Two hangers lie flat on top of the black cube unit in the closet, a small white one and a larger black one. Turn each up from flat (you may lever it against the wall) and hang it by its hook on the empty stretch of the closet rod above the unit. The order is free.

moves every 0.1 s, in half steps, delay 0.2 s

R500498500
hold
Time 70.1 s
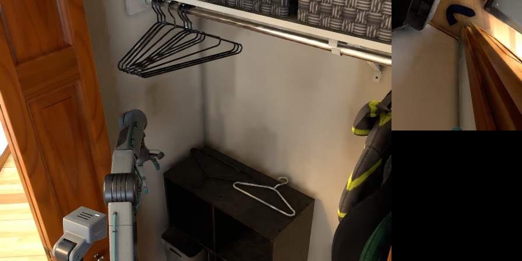C533 R435766581500600501431501428142t500418647i571541647m429541647e435715503

hold
hold
R502500499
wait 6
R500494500
R500482500e500484500
R500468500e500466500
R502452499e500452500
R500440497e500450500
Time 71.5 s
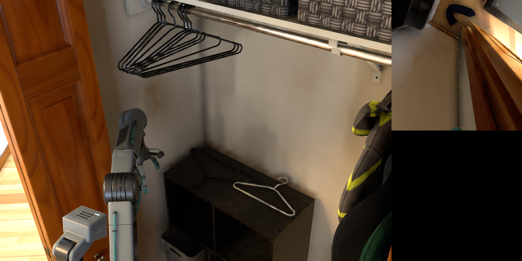C533 R435762582500600501431501428142t500418647i571541647m429541647e435712503

R502438499e500452500
R500442500e500452500
R500446500e500452500
R500450500e500450500
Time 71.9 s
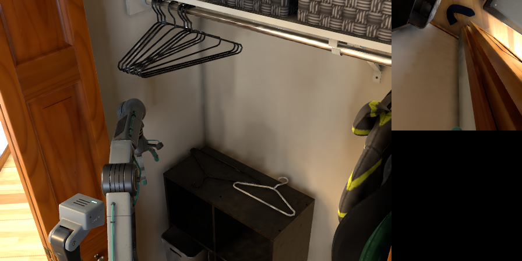C533 R435752581500600501431501428142t500418647i571541647m429541647e435704504

R502450499e500450500
R502450499e500450500
R502450499e500450500
R500454500e499450498
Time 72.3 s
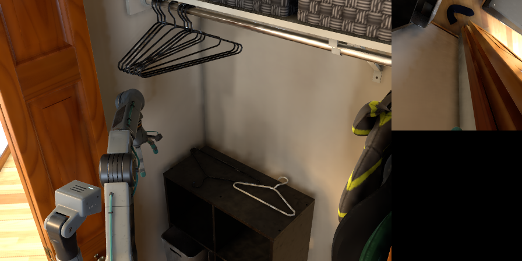C533 R435744581500600500431501428142t500418647i571541647m429541647e435695504

R500466500e500450497
R499480498
hold
hold
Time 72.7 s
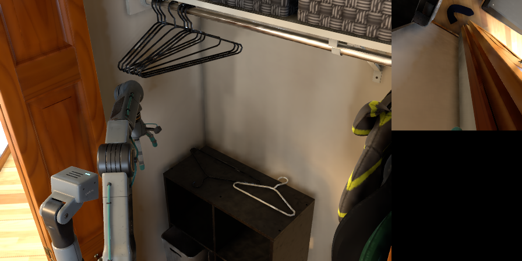C533 R435737581500600501431501428142t500418647i571541647m429541647e435686503

hold
hold
R520534509498510501500t500505500i495497500m505497500
R541570518497522503500t500512500i490494500m510494500
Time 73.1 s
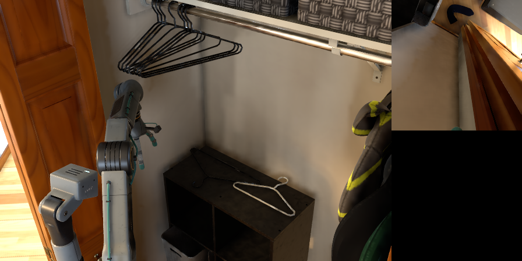C533 R435737581500600501431501428142t500418647i571541647m429541647e435686503

R559598524497534505500t500511500i490494500m510494500
R566604523498540507500t500509499i491495499m509495499
R569604521499546508500t500506500i491495500m509495500
R573602519499550508500t500505500i490495500m510495500
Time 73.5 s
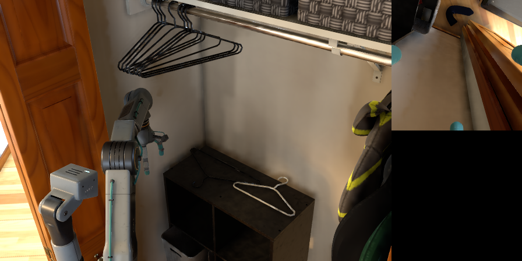C533 R444752585497600499419497441121t500431647i559534647m441534647e439689507

R578598516499556508500t500506500i490494500m510494500
R582594515502560509500t500507500i490494500m510494500
R586582512505564509500t500508500i490494500m510494500
R586570512506566508500t500508500i491495500m509495500
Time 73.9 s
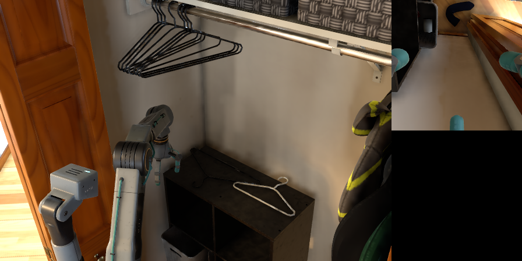C533 R459773589491600501403491476095t500440647i546526647m454526647e447693513

R587554511506568508500t500508500i496498500m504498500
R586542512505568506500t500509500i496498500m504498500
R587528514507568505500t500509500
R588520515509568505500t500501500i495497500m505497500
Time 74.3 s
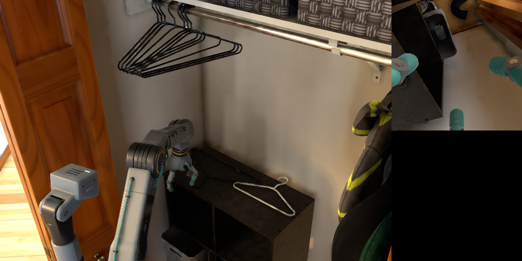C533 R473782591488599507402487513079t500449647i540523647m460523647e456697515

R590508514509568505500t500507499i487492497m513493497
R592500514509568505500t500503499i496498499m504498499
R592492514509568505500t500509499i493496498m507496498
R594484516511566504500t500500501i507504501m493504501
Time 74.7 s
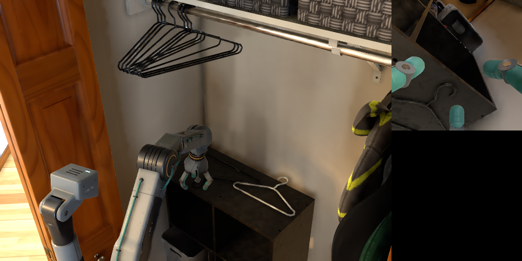C533 R489785594490598517416482551060t500456646i531518645m469518645e464700515

R594478516512566505500i507504501
R594474516514566504500
R595472514514568504500t500499500
R597470513514568504500
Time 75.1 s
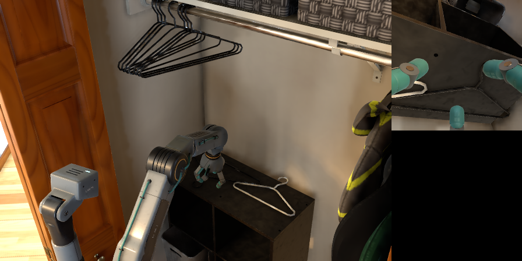C533 R506781597496596527445475580069t500457647i537521646m463521646e471703514

R596470512515568506500
R596474509515566506500
R593476508515566506500
R593482506515566506500
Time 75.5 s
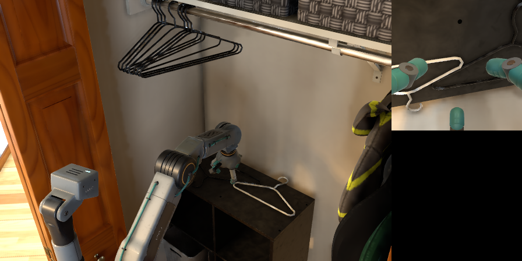C533 R524776600506593535483466593071t500456647i538522646m463522646e477706514

R592490507517566504500
R592498504517566504500
R589510504518566506500
R588520502518566506500
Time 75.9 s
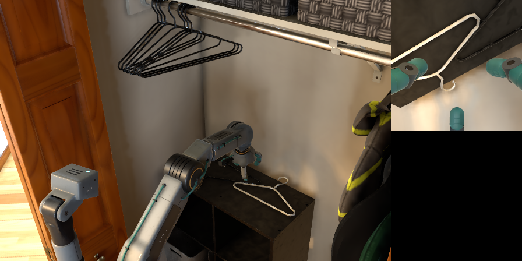C533 R542774601518590539522458588071t500456647i538522646m463522646e483711514

R582532502519562505500
R572538502519556505500
R548528502513538503500
R523514499
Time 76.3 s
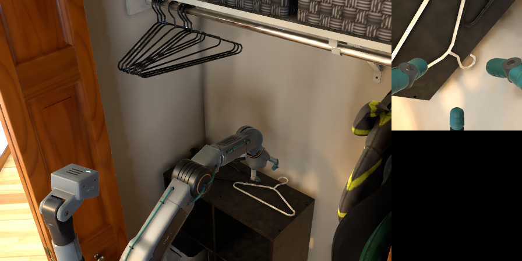C533 R557780602530587540555450567071t500456647i538522646m463522646e489718516

hold
hold
hold
hold
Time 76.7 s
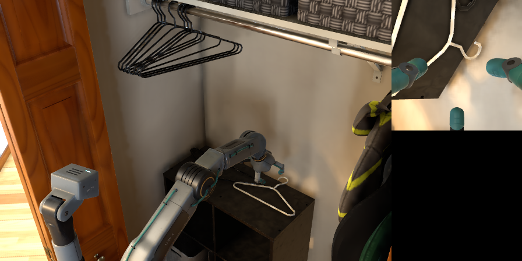C533 R560782602533586539560449561071t500456647i538522646m463522646e490720517

hold
R497496500
R497494500
hold
R497496500
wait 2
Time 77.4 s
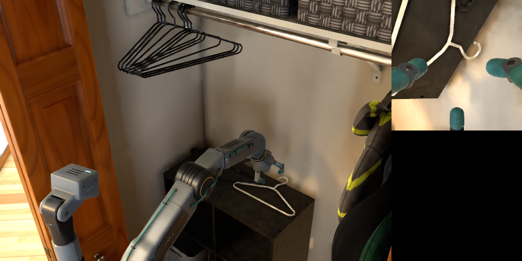C533 R560781602533586539560449561071t500456647i538522646m463522646e489720517

R507536512
R516572526498498501500
R517598530
R512592521497496500500
R504574507
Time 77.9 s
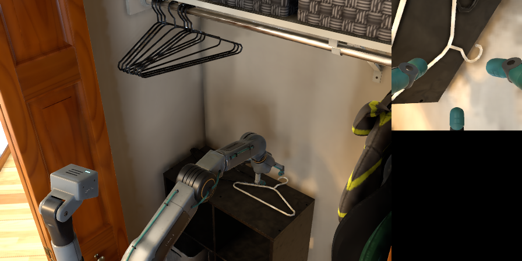C533 R562789605532586539560450562071t500456647i538522646m463522646e492729521

R498556501
R493534495
R488518489497500500500
R484504484
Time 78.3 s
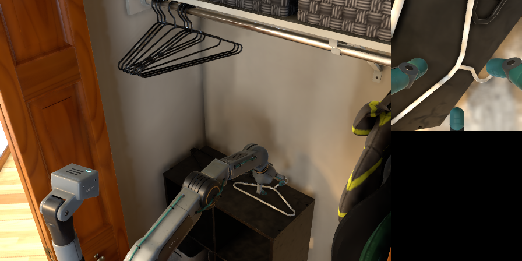C533 R563803607531587538559450564071t500456647i538522646m463522646e494735523

R482498481494502499500
R474498475493502501500
R463500465490500501500
R449500451486500502500
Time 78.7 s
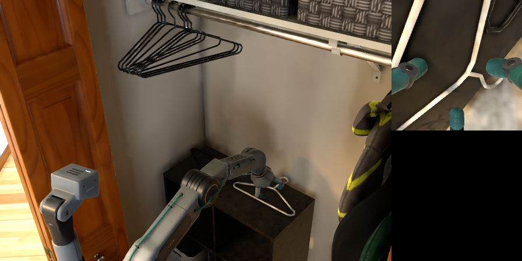C533 R560804603532588536560452565071t500456647i538522646m463522646e492730522

R438502437482502500500
R427502428479502499500
R422502425477502501500
R424502425478502502500
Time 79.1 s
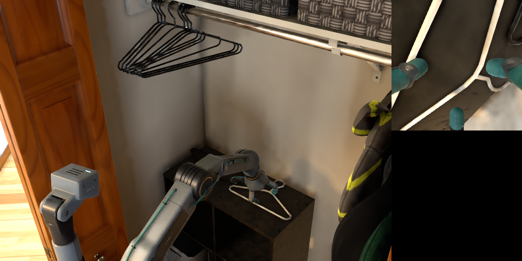C533 R551805595532590528560458568071t500456647i538522646m463522646e485718518

R430504431478502502500
R440504441480500501500
R453502453484500500500
R470500470490500501500
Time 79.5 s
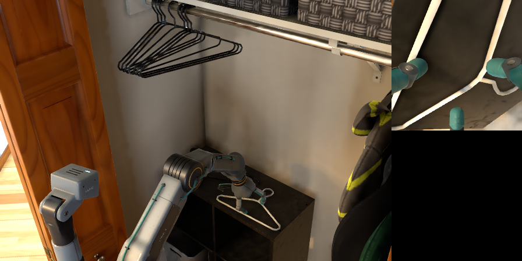C533 R537806580532594515561468573071t500456647i538522646m463522646e478708515

hold
hold
hold
hold
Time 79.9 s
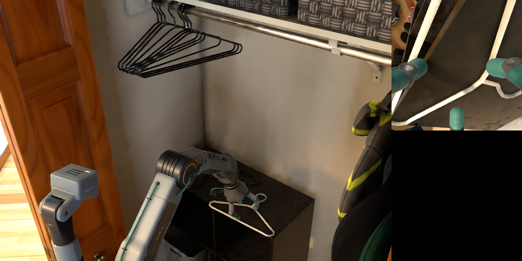C533 R533806576531594511561471574071t500457647i538522646m463522646e476705514

hold
hold
R500500500
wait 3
R500488500t500506493i490494486m510494486
R497480497t500511488
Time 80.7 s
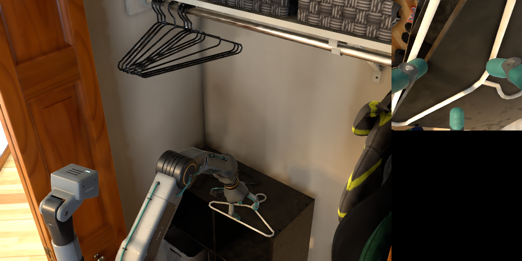C533 R533806577531594511561471574071t500457647i538522646m463522646e476706514

R490482485498496494500t500511487i491495489m509495489
R480492473494494487500t500509492i491495496m509495496
R472508461491492479500t500506497i491495499m509494499
R470522460492490478500t500504499i490494500m510494500
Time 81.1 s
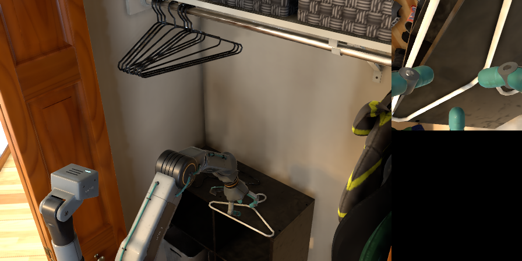C533 R532804574534593510558470576043t500470633i525515633m475515633e474703512

R475530466493490482500t500505500i496497500m504497500
R481532477495494488500t500505500i496498500m504498500
R490530488t500507500m502499500
R495526494
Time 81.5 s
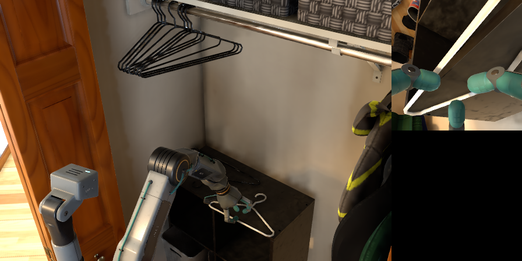C533 R528808569544590508551468580027t500475633i517510633m483510633e470701512

R499520498t500504500
R500514500t500501498i497498498m503498498
R500506500t500499500i500499500m500500499
Rt500501500i501500500m499500500
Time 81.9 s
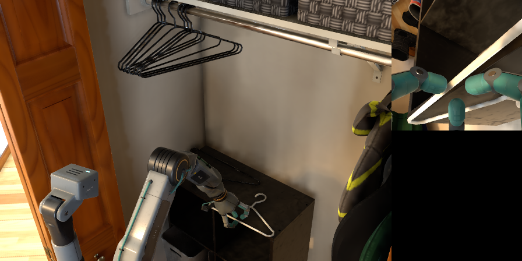C533 R527813568545589508550468580020t500481632i515509632m485509632e471702514

Ri501501501
hold
hold
Rt500505500i496498500m504498500
hold
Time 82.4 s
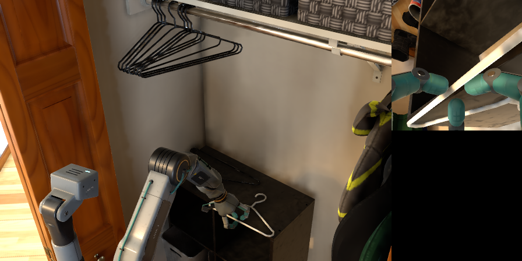C533 R527813568545589508550468580019t500482632i515509632m484509632e471702514

Rt500505500i496497500m504498500
Rt500502500i496497500m504498500
Rt500499500i496497500m504498500
Ri495497499m504498500
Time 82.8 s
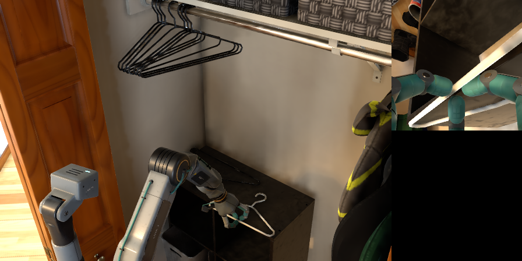C533 R527813568545589508550468580011t500487633i512507633m489506632e471702514

Ri495496499m504498500
Ri495496499m504498500
Ri495496499m504498500
Rt500504498i496497496m503498497
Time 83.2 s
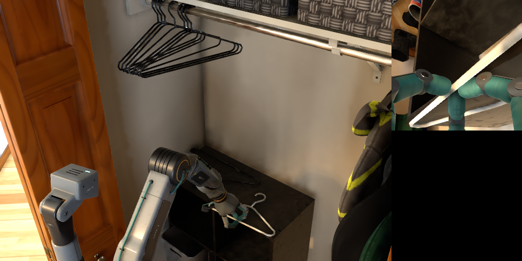C533 R527813568545589508550468580005t500485633i507505634m493504633e471702514

Rt500509494i490493490m510495491
Rt500514491i484490484m515492485
Rt500514490i483490483m516491484
Rt500513492
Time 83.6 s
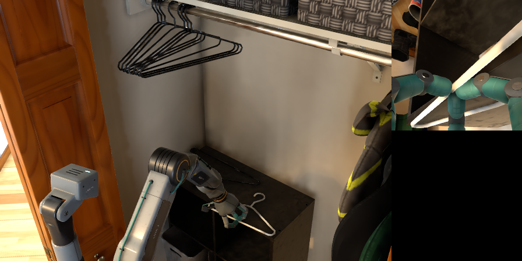C533 R527813568545589508550468580001t500487632i506504632m495504632e471702514

Rm516490485
hold
hold
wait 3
R500494500
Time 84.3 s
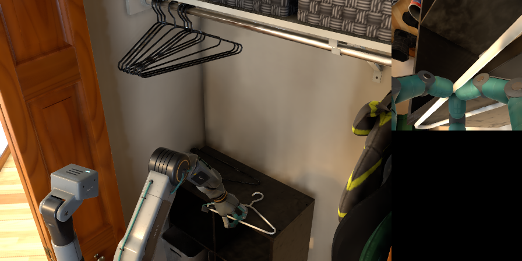C533 R527813568545589508550468580001t500487632i506504632m495504632e471702514

R503476503
R506452508
R514434514
R521424522
R526418528
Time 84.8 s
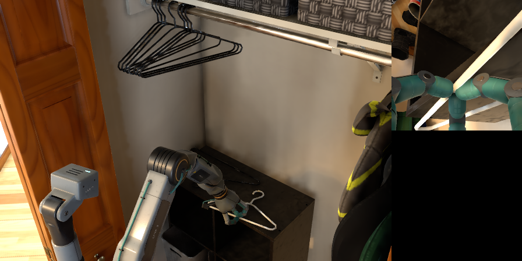C533 R529806569545589508550468580001t500487632i506504632m495504632e470700512

R527416529
R525418526
R521426522
R513448513
